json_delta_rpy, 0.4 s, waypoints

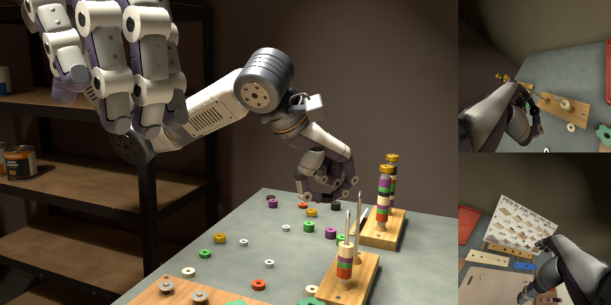R 633 53 355, 0 0 -100, 100 0 0, 96, tips 15 -12 123, 21 106 124, 4 106 125, -13 107 122, -28 104 102. L 511 480 136, 0 0 -100, -35 -94 0, 8, tips 18 -30 106, 18 -63 108, 7 -45 63, -10 -42 56, -22 -42 51. Camera 870 -72 387, -70 67 -25, 69 72 0

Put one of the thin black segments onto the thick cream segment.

{"right": {"position": {"x": -0.8, "y": -0.2, "z": -0.7}, "rotation": {"roll": 0.0, "pitch": 0.0, "yaw": -0.2}}, "left": {"position": {"x": 54.0, "y": -21.1, "z": 16.0}, "rotation": {"roll": 0.2, "pitch": -0.5, "yaw": 0.4}, "grip": 0.00, "thumb": {"thumb_x": 0.6, "thumb_y": -2.7, "thumb_z": -1.5}, "index": {"index_x": 0.8, "index_y": 4.2, "index_z": -1.8}, "middle": {"middle_x": 0.0, "middle_y": 0.0, "middle_z": -0.1}, "ring": {"ring_x": -0.2, "ring_y": -0.2, "ring_z": -0.4}, "little": {"little_x": 0.9, "little_y": 1.0, "little_z": 0.8}}}
